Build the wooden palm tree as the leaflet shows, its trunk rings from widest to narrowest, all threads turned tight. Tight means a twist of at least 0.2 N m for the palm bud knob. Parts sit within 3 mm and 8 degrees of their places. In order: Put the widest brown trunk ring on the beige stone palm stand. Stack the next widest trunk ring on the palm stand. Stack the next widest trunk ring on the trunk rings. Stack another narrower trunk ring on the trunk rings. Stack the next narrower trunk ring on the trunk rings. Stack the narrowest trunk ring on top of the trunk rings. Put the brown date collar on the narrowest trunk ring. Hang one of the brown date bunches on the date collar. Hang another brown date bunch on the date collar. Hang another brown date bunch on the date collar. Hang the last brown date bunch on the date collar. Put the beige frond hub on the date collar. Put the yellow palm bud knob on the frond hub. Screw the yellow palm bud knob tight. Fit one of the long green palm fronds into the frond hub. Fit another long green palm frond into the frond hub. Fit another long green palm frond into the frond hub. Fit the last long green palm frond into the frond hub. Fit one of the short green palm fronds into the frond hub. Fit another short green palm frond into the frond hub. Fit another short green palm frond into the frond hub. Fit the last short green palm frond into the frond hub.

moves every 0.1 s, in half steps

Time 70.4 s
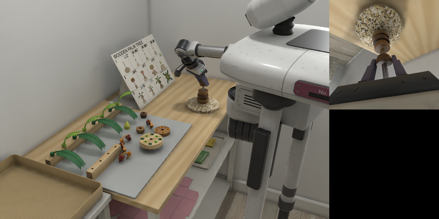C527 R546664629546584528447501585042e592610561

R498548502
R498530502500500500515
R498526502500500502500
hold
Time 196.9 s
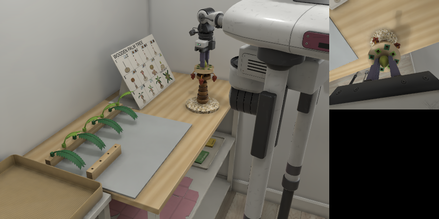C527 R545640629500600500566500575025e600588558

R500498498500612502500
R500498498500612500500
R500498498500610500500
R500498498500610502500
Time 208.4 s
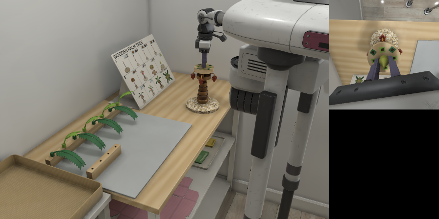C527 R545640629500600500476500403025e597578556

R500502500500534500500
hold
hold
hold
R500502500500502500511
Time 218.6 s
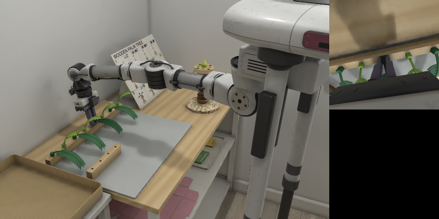C527 R420682568519598492542500591011e491613537

hold
R500496500
R500486500
R500470502
R505442503500496500500
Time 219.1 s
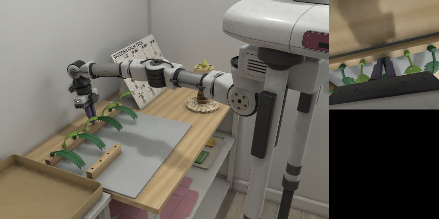C527 R420678568519598492541500591011e491612537

R515418509500490500500
R542414525500472500500
R568424538498456500500
R584432549498446500500
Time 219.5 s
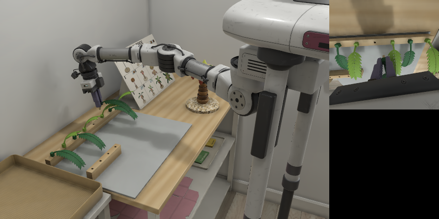C527 R428663572520598496524499597011e502601548

R586434550498444498500
R588440552500444498500
R589448552500444498500
R593454555500444498500
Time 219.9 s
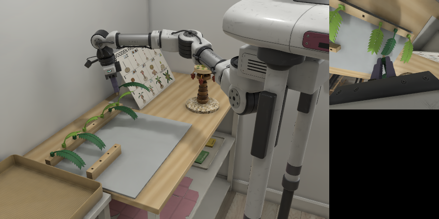C527 R449649584521598505479500598011e521592559

R595458556500444498500
R595460558500444498500
R595462558500444498500
R595466558500444498500
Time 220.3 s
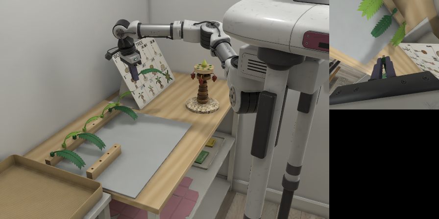C527 R468641596518598513442499582011e542585565

R595468558500444498500
R597470558500444498500
R597470558500444498500
R597474558500444498500
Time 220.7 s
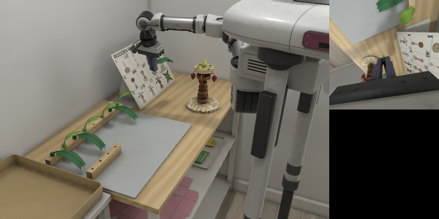C527 R486636606512597519418500557011e563581565

R597476558500444498500
R599482556500444498500
R599484556502444498500
R599490556502444498500
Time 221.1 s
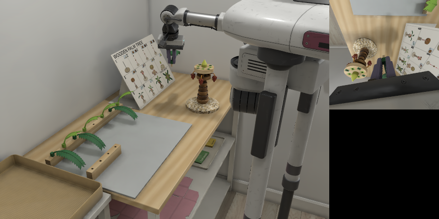C527 R509631619503597523401500515011e583581563

R597492558500442500500
R598498558500442500500
R599502556502444498500
R594508551502446498500
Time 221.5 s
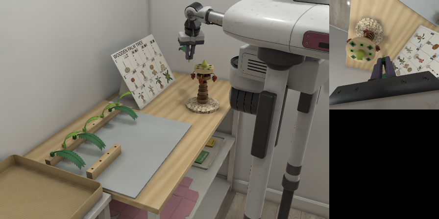C527 R529631630494597523403500475011e598586558

R582510547500452498500
R560510534500464500500
R538508522500476500500
R518504510
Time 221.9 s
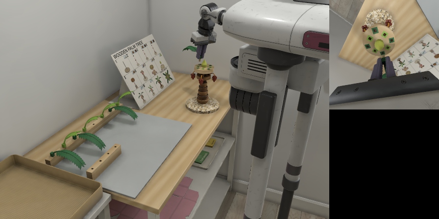C527 R541633637488597521412499453011e604590556

hold
hold
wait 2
R498512502500498498500
R498522502498496498500
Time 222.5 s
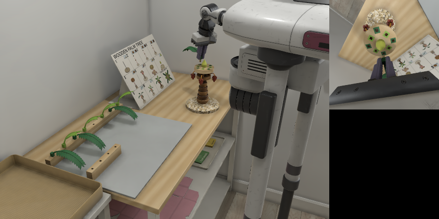C527 R541633637489597521412500453011e604590557

R498522502
R502514500
R502512500500500498500
R500510500
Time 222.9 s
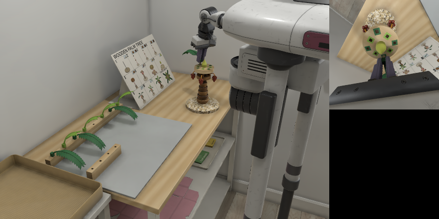C527 R540637637490597520413501451011e604592557

R498508500
hold
hold
hold
R500504500
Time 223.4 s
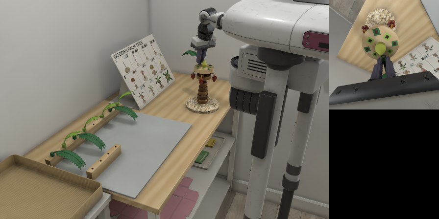C527 R540638637490597520413501451011e604592557

R500508500
R500512500
R500512500500500500510
R500508500500500500509
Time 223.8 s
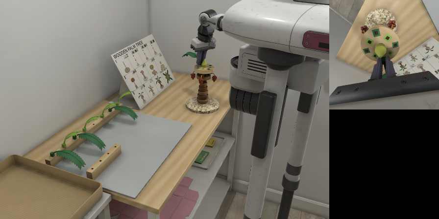C527 R540640637490597520413501451011e604593557

hold
hold
hold
hold
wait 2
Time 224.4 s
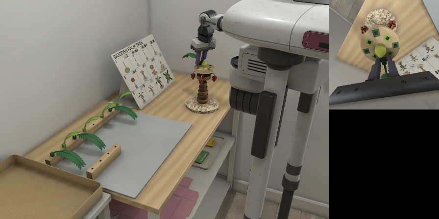C527 R540640637490597520413501451020e604594557

R500488498
R499474494
R489456485498506500500
R470448478498514500512e483478505
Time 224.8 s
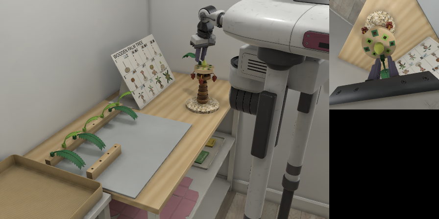C527 R539634635491598519411501454020e604591557

R436460473498528500500e465476511
R411486468496538499500
R395500465496542499500
R393502462496544499500
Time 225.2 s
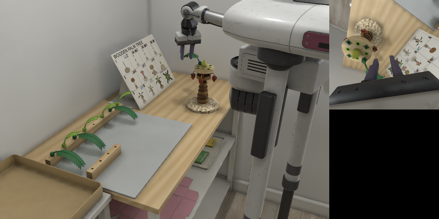C527 R521631628497598519402501479032e594586560

R396500457496544501500
R400500449494544501500
R403500444494544501500
R402500442496544501500
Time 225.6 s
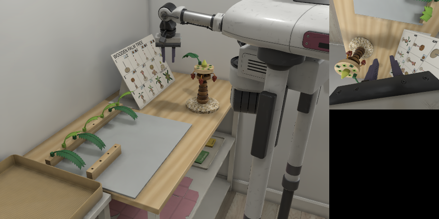C527 R502631620502599516400501506032e578583564

R404500440496544501500
R406500438495544503500
R407500437495544503500
R407500435495544503500
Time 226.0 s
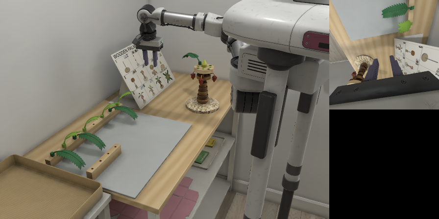C527 R480631605505599512409500541032e562582566

R407500435495544503500
R409502433495544503500
R410504431495544503500
R410506431497544504500
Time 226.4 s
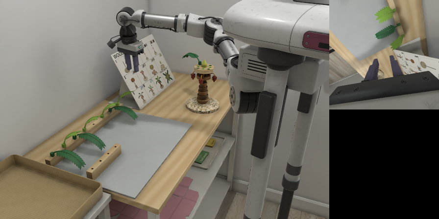C527 R464631593507600507423501564032e546581564

R410512431497546504500
R412520429497546505500
R414526428497546505500
R418532429497548505500
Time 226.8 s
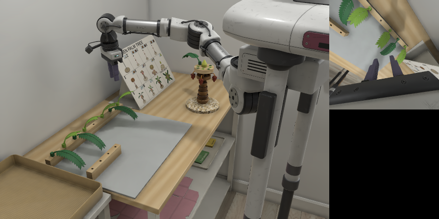C527 R443636577506600503452500588032e530583560

R421538427497548505500
R423544427499548506500
R427550428499548506500
R430556431499548506500
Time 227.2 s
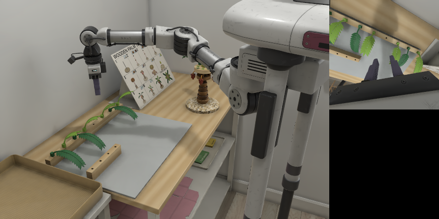C527 R427645563503600500485500599032e517588555

R434562432499548506500
R438566433499546506500
R442570433501546506500
R446572434501544504500
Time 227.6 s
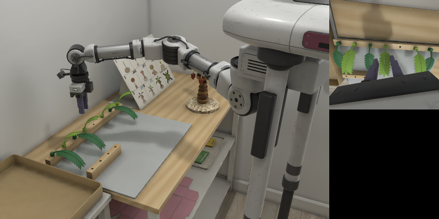C527 R415659549499600500518500598032e506594550

R453572440501542504500
R460568447501538504500
R471550462501528504500
R482530476502516502500
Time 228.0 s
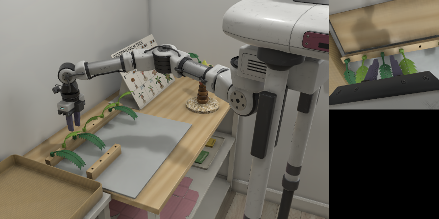C527 R407671539497600502540500591032e498601544

R492514490500508502500
hold
hold
hold
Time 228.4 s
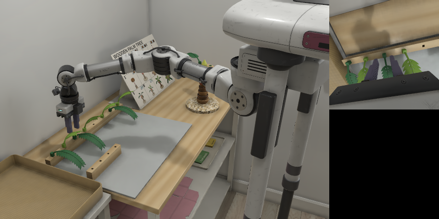C527 R407673538497600501542500591032e497602543

R500506500
R500518502
R500534502500498500500
R500544502
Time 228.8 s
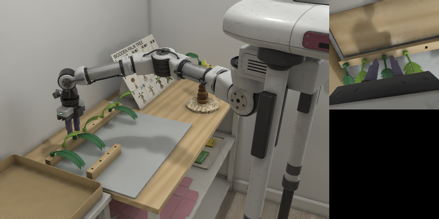C527 R406677538497600501542500591032e497604543

R500540500
R500528500
R500512502
hold
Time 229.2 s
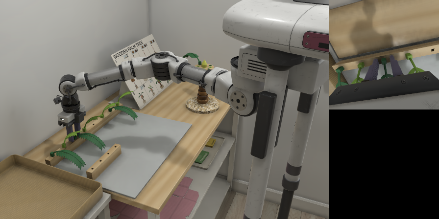C527 R406682539497600501541500591032e497607543

R500500500
hold
R500500500500500500468
R500500500
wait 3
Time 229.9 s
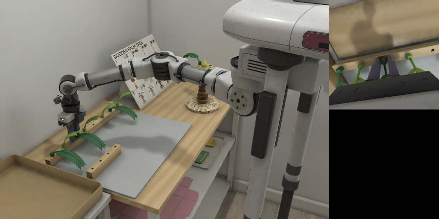C527 R406682538497600501541500591014e497607543

hold
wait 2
R500498500
R500486500
R502468500
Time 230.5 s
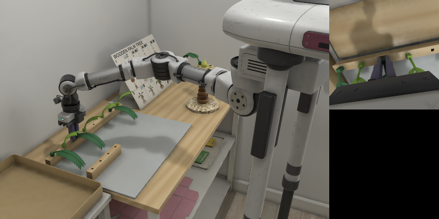C527 R406681538497600501541500591011e497606543

R507440507500504500500
R515420519500510500500
R533424547500524500500
R551438571500538500500
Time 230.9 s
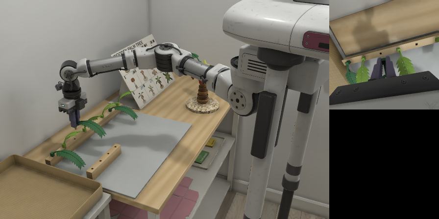C527 R410667543497600502549500587011e501599546

R564450586498544498500
R569454585498546498500
R573456582498546498500
R578458581500546500500
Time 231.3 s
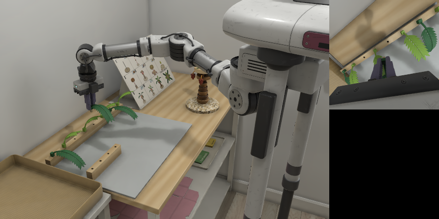C527 R424658560498600502574500567011e515592555

R582462578500546500500
R587466574498546500500
R590468571498546500500
R590470571498546500500
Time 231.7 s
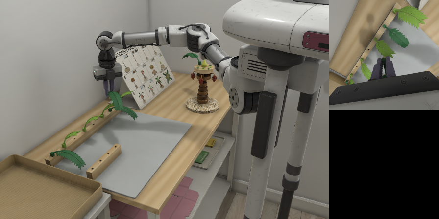C527 R442650576498600502592501539011e531586562

R592470569500546498500
R595470568498544498500
R595472566498544500500
R595474566498546500500
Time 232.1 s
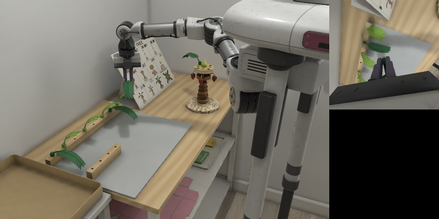C527 R461644589500600502600500507011e548581564

R598474562500546500500
R598474562500546500500
R600478561498546500500e570490498
R600480559498546500500e571510500
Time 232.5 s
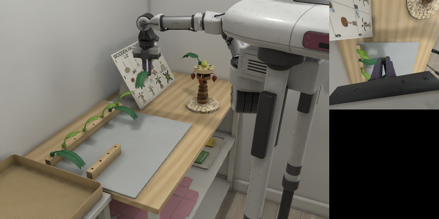C527 R482639602500600501597500474011e563577564

R603482555500546500500e574512498
R606482554500546500500
R606484550498546500500
R609488548498546500500
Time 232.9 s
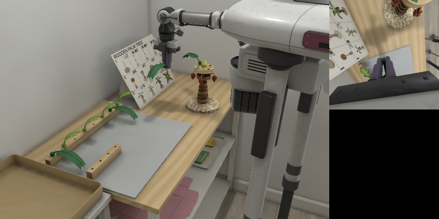C527 R503635613500600501583500444011e578578562

R609490544500546500500
R610490542500544500500
R605492535500542500500
R596496531500540500500
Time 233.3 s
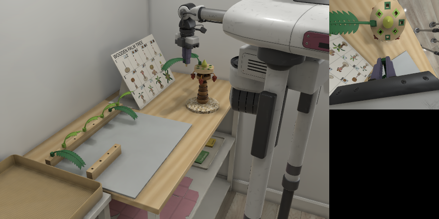C527 R526633621500600500561500421011e590576558

R573498523500530500500
R546500513498518500500
R522500504500508500500
hold
